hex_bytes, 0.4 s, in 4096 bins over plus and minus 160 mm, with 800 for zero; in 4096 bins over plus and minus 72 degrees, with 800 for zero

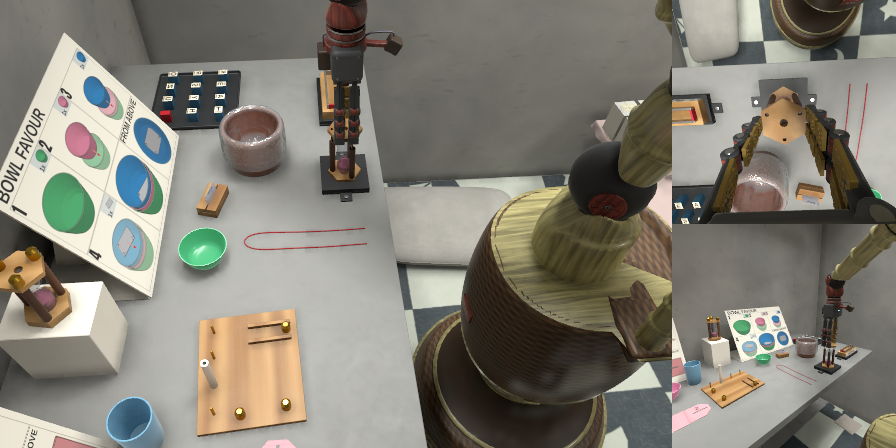R 15 659 791, 0 100 0, 6 0 -100, 57. Camera 801, 0 77 64, 100 0 0

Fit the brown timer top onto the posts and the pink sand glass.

8018079018078027F8A3C
